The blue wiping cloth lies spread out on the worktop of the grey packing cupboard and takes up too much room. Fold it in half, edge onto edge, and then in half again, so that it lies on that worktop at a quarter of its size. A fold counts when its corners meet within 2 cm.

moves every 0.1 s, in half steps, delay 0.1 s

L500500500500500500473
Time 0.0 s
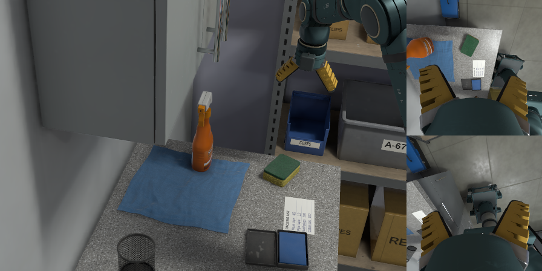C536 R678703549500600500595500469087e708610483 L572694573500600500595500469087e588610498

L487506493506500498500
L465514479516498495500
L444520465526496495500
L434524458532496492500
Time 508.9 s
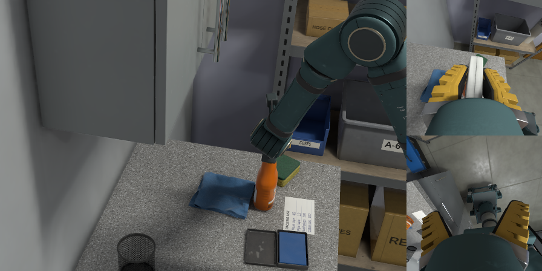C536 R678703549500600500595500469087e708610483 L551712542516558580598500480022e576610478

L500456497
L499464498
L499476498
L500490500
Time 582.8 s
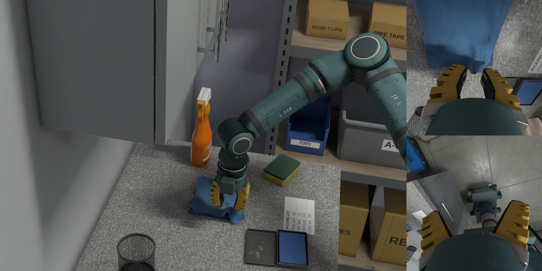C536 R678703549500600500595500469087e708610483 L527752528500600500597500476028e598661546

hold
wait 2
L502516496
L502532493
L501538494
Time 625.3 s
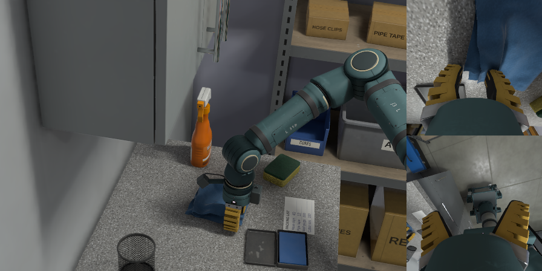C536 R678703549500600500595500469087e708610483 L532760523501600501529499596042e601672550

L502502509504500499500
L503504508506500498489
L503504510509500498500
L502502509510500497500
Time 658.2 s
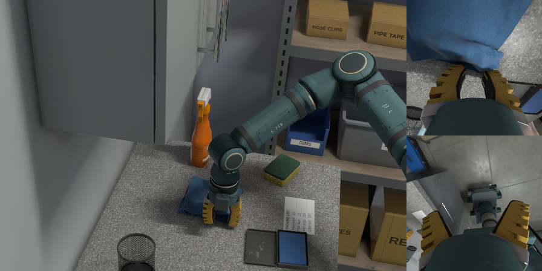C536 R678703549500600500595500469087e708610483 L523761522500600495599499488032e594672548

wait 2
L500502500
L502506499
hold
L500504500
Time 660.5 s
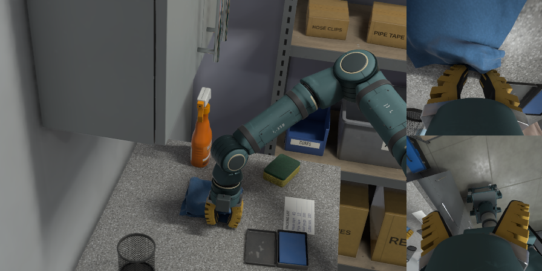C536 R678703549500600500595500469087e708610483 L524761522499600495599500484024e595672548

L500500500
L500498500
L500494500
L500488500
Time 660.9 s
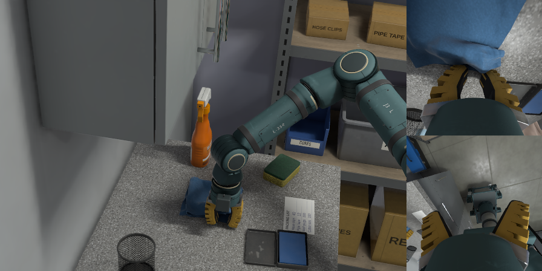C536 R678703549500600500595500469087e708610483 L524761522499600495599500484024e595672548

L500480500
L500474500500498500506
L499468508503484500500e510484500
L499466518504472499500e510484500
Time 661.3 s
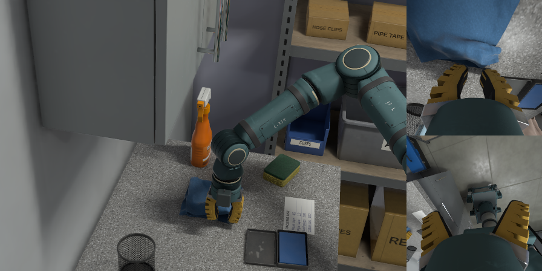C536 R678703549500600500595500469087e708610483 L524757522499600495599500486024e596669548

L501470527507466499500e513484500
L501476530507466499500
L500488523504478499500
L500496510
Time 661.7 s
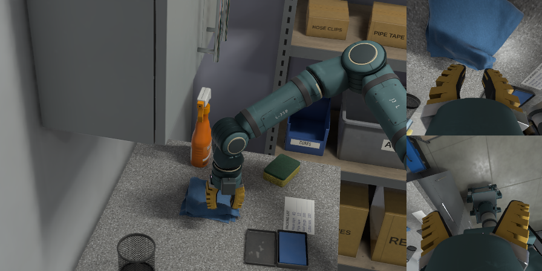C536 R678703549500600500595500469087e708610483 L524751528500600499600500509032e598666548

hold
hold
hold
hold
L506502482494508499500
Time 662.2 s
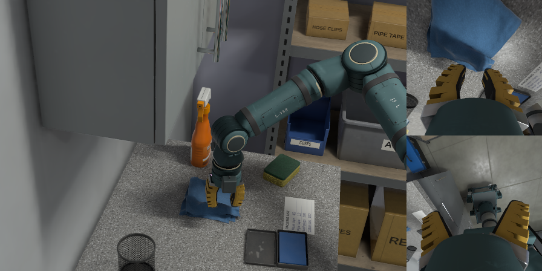C536 R678703549500600500595500469087e708610483 L524751528500600500599500510032e598666548

L511504466490516500500
L506508469493520501500
L498514481497522500500
L493522488497520500500e487516500
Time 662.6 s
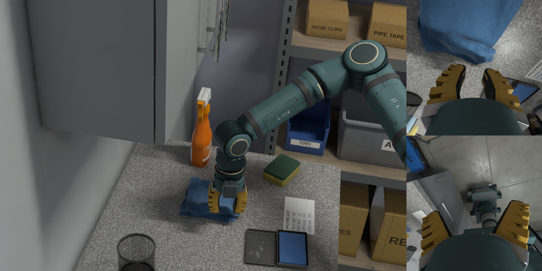C536 R678703549500600500595500469087e708610483 L526752523500600495600500499032e598666548

L493526491500514500500e488522501
L498528497500506500500
L500528500
L502526503
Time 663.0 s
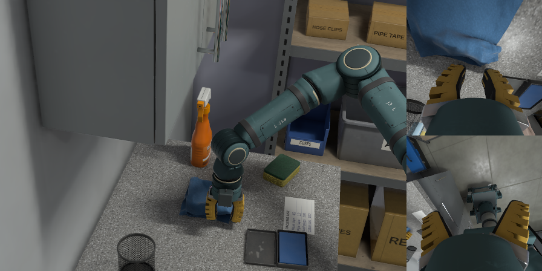C536 R678703549500600500595500469087e708610483 L525757522500600494600500491032e596669548

L501520504
L500512503
L500508500
L500506500
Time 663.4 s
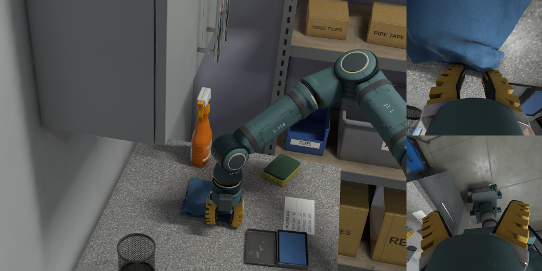C536 R678703549500600500595500469087e708610483 L525761522500600494600500491032e595672548

L500504500500500500496
hold
L500504500500500500490
L500504500500500500490
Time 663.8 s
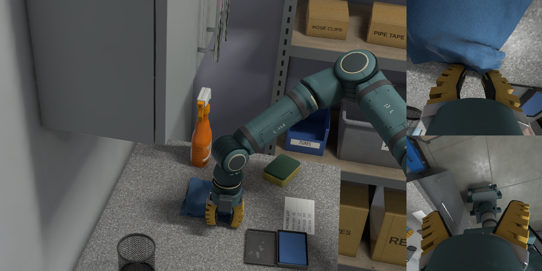C536 R678703549500600500595500469087e708610483 L525761522500600495600500491027e595672548

L501502502500500500493
hold
L500502500499500498490
L503502500499502498490
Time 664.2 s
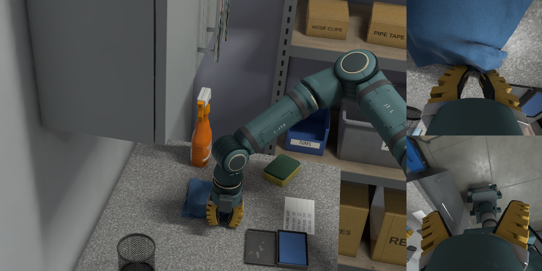C536 R678703549500600500595500469087e708610483 L525761522499600495600500491017e595672548

L504502499500502500507
L507502499500502500500
hold
L503502500
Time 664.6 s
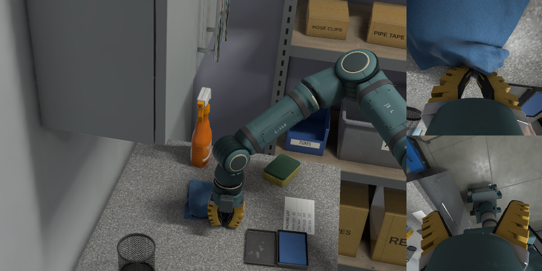C536 R678703549500600500595500469087e708610483 L526761522500600494600500490013e596672548

hold
L500502500500500500497
L500502500
L500502500500500500496
hold
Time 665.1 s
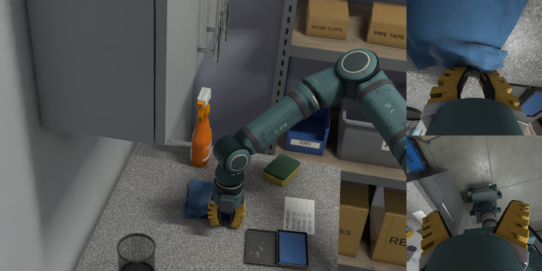C536 R678703549500600500595500469087e708610483 L526761522500600495600500490023e596671548

hold
hold
hold
L500500500
L500498500500500500496
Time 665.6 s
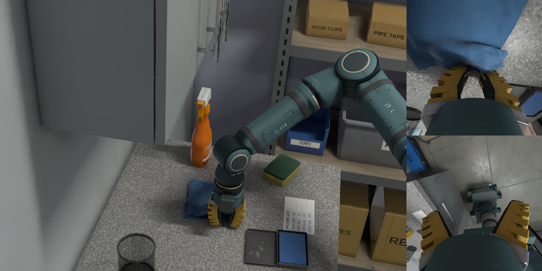C536 R678703549500600500595500469087e708610483 L526761522499600495600500490021e596671548

L500494500500500500508
L500488500500500500510
L500480500
L501474502e507488499
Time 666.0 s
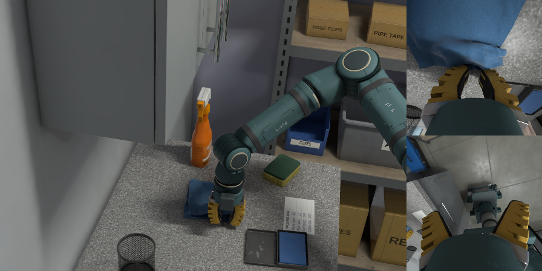C536 R678703549500600500595500469087e708610483 L526760522499600495600500490020e596670548

L499468508503488500500e510484500
L498464517506476501500e509482498
L497468525507472499500
L498478530507474499500
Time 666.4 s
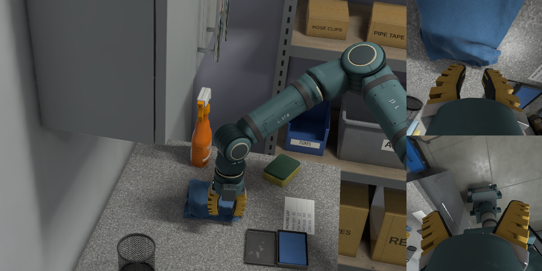C536 R678703549500600500595500469087e708610483 L526753524500600497600500501033e598667548

L499488521504484499500
hold
hold
L500500500500500500500
hold
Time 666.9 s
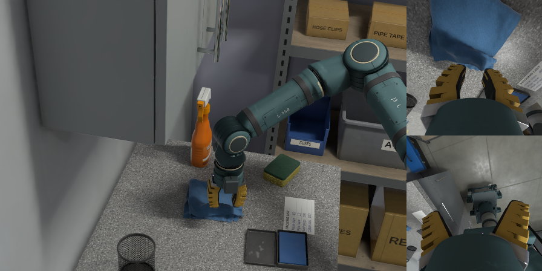C536 R678703549500600500595500469087e708610483 L525751528500600500599500510033e599665548

L501500502500496500481
L502502503500484500500
L506500508500470500500
L506500511500462500500e512508506
L506500511500460500500e512510506
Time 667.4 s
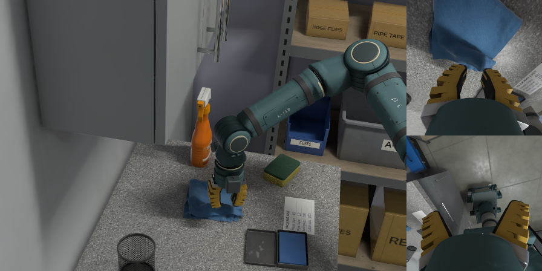C536 R678703549500600500595500469087e708610483 L526751529500600500598500521019e599665548

L506502511500460500500e512510506
L506500511500460500500
L506500511500460500500
L506500511500460500500
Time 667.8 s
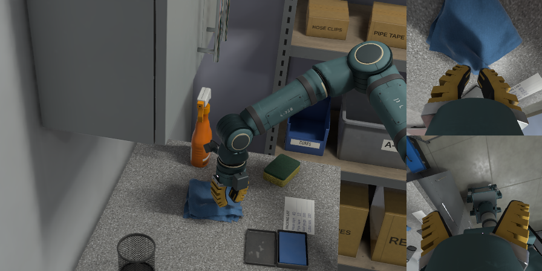C536 R678703549500600500595500469087e708610483 L527751531500600500588500548016e602667549

L506502511500462500500e511508504
L506502511500460500500e511508504
L506502511500460500500e511508504
L506502511500462500500e508508504
